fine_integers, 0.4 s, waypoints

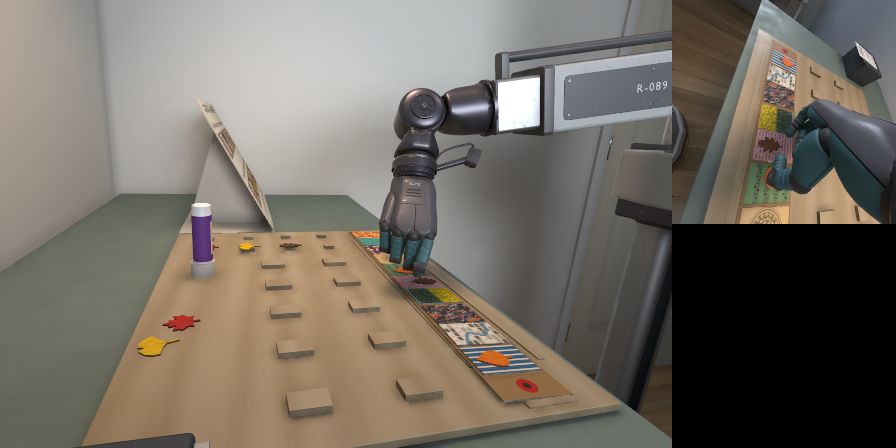R 561 -93 891, -12 -17 -98, 51 83 -21, 13, tips 17 25 104, 17 71 105, 6 37 87, -8 32 78, -18 33 71. Base. Camera 880 365 1100, -37 -89 -26, -93 36 5
56144,-9281,89081,-8382,-29419,3062,1350,1693,2514,10400,1712,7054,10541,588,3672,8652,-846,3169,7833,-1842,3265,7055,0,0,0

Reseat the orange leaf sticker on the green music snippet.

56869,-12467,89033,-14808,-26212,2945,1385,1679,2490,10455,1690,7031,10521,578,3644,8619,-879,3124,7713,-1775,3247,7041,3,9,-1
